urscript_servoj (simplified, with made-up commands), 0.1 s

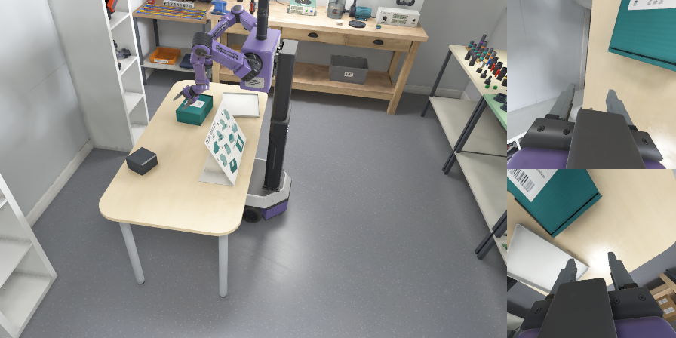R joints 107 47 59 117 -65 -81 28, 434 -167 188, 0 0 -100, 87 -49 0, 60. L joints 134 28 12 136 0 54 -144, 477 221 189, 71 -3 -71, -71 3 -71, 60. Torso joints 796. Base. Camera -244 1954 1315, 11 -74 -66, -98 -19 6
right: servoj([1.8598, 0.8200, 1.0317, 2.0347, -1.1290, -1.4131, 0.4958])
right: rq_move(92)
left: servoj([2.3467, 0.4945, 0.2118, 2.3677, 0.0047, 0.9423, -2.5192])
left: rq_move(92)
set_torso([0.796])
set_base([0.000, 0.000, 0.0000])

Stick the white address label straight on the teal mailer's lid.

halt
